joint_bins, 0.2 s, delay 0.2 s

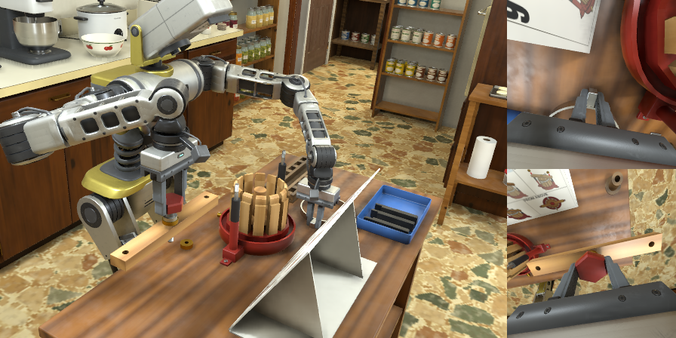R joints 116 74 -93 101 -79 110 -150, 386 -393 278, 0 0 -100, -3 -100 0, 48. L joints 87 22 -109 74 -87 70 -40, 516 115 15, 0 0 -100, -100 3 0, 16. Torso joints 389. Base. Camera 891 -1066 764, -40 81 -44, 88 47 7

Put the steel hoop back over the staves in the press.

128 128 128 128 128 128 128 88 144 133 136 137 137 145 115 0 128 128 128 128
